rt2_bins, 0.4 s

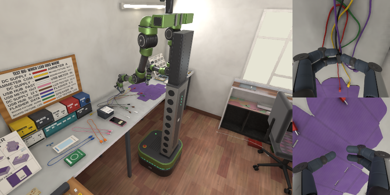R 415 -272 873, 29 -4 -96, 65 -72 23, 23, tips 0 -21 129, 12 20 130, -12 20 130. L 569 52 840, -3 -4 -100, 99 -15 -3, 5, tips 0 7 127, 12 -17 129, -12 -15 130. Base. Camera -614 1276 1757, 48 -72 -50, -83 -56 2

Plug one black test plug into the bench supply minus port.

0 128 128 128 128 128 128 208 128 128 128 128 128 128 128 128 128 81 139 151 136 126 118 255 128 127 128 128 128 128 128 128 128 128 128 128
